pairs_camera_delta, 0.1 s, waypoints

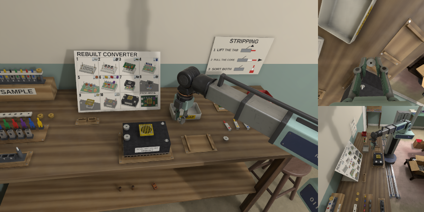R 96 59 981, -9 76 64, 72 50 -49, 24. Base. Camera 753, 9 -76 -64

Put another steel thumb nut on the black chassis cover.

position x=-12 y=-7 z=-15 rotation rx=+1.4 ry=-11.7 rz=-9.9 grip=-23 | base forward=+1 left=+0 turn_left=+0.0
